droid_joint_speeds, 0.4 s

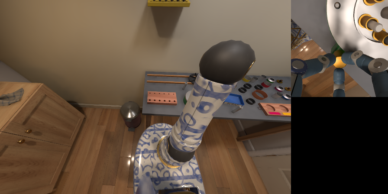R joints 7 19 -45 125 20 43 11, 306 -262 68, 1 -1 -100, 24 -97 1, 16, tips 0 -15 146, 14 4 146, -16 8 148. Torso joints 537. Base. Camera 10 148 671, 56 -3 -83, -5 -100 0

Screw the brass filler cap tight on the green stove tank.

[-0.03, 0.05, -0.05, 0.01, 0.10, -0.03, 0.19, 0.98, 0.000, 0.003, 0.001, -0.001, 0.005, -0.001, 0.006, -0.001, -0.003, 0.000, 0.000, 0.000, 0.000]
